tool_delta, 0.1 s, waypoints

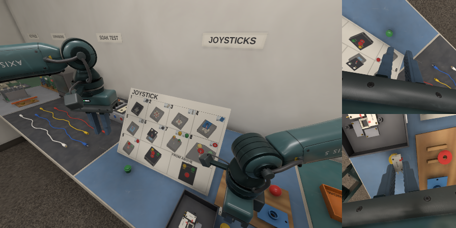R 148 393 168, 0 100 0, 47 0 88, 16. L -203 247 323, -1 100 0, -100 -1 9, 21. Base. Camera 473, 0 51 86, 100 0 0

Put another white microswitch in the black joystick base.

R543456502501500503497 L500500500500500500500 B501500500
